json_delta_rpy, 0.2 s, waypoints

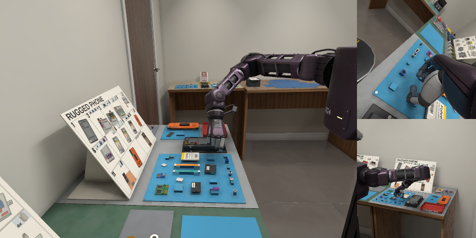R 424 -112 41, 1 0 -100, -10 100 0, 11, tips 15 23 91, 14 57 91, 5 36 62, -9 34 55, -18 33 50. Base. Camera 432 606 411, 18 -93 -32, -98 -18 -4

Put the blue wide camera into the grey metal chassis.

{"arm": {"position": {"x": -22.4, "y": 19.2, "z": -11.5}, "rotation": {"roll": 0.4, "pitch": 0.3, "yaw": -0.4}, "thumb": {"thumb_x": 0.1, "thumb_y": -0.2, "thumb_z": 0.0}, "middle": {"middle_x": 0.0, "middle_y": 0.0, "middle_z": 0.1}, "little": {"little_x": 0.3, "little_y": 0.0, "little_z": 0.1}}, "base": {"forward": 0.2, "left": -0.1, "turn_left": 0.0}}
